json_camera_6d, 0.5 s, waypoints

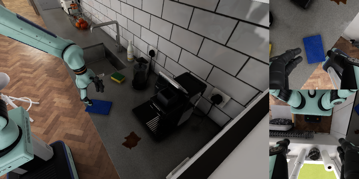R -565 156 49, 0 69 73, 83 -40 38, 152, tips 0 -92 177, 15 90 178, -15 90 178. L -228 36 739, 16 70 70, -30 71 -64, 81, tips 0 53 177, 15 -51 178, -15 -51 178. Camera 678, 1 -69 -73
{"right": {"position": [-0.565, 0.156, 0.049], "rotation": [-0.553, -0.607, 0.571, 0.833, -0.399, 0.382], "gripper": 0.152, "thumb": [0.000, -0.092, 0.177], "index": [0.015, 0.090, 0.178], "middle": [-0.015, 0.090, 0.178]}, "left": {"position": [-0.228, 0.036, 0.739], "rotation": [0.940, 0.112, -0.322, -0.302, 0.710, -0.636], "gripper": 0.081, "thumb": [0.000, 0.053, 0.177], "index": [0.015, -0.051, 0.178], "middle": [-0.015, -0.051, 0.178]}}

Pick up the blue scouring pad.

{"right": {"position": [-0.565, 0.156, 0.049], "rotation": [-0.552, -0.607, 0.571, 0.834, -0.399, 0.383], "gripper": 0.152, "thumb": [0.000, -0.092, 0.177], "index": [0.015, 0.090, 0.178], "middle": [-0.015, 0.090, 0.178]}, "left": {"position": [-0.221, 0.063, 0.770], "rotation": [0.939, 0.108, -0.327, -0.302, 0.713, -0.632], "gripper": 0.082, "thumb": [0.000, 0.053, 0.177], "index": [0.015, -0.051, 0.178], "middle": [-0.015, -0.051, 0.178]}}
